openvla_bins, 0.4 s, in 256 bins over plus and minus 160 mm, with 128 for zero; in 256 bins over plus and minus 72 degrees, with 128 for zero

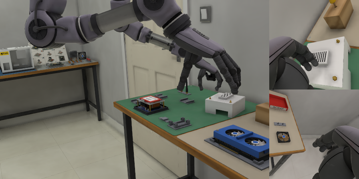R 164 -8 645, 7 96 26, 96 1 -29, 96, tips 15 -12 123, 26 105 124, 5 106 125, -16 106 122, -40 102 103. L 349 -9 1326, 6 96 26, -99 2 16, 54, tips 15 -13 125, 24 -81 125, 5 -82 125, -11 -40 66, -27 -37 60. Base. Camera 475, -7 -96 -26

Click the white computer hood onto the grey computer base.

128 128 128 128 128 128 255 128 128 128 128 128 128 128 128 128 128 128 128 128 128 128 171 126 116 131 174 140 142 128 128 128 128 128 128 128 128 128 128 128 128 128 128 128 128 128 128
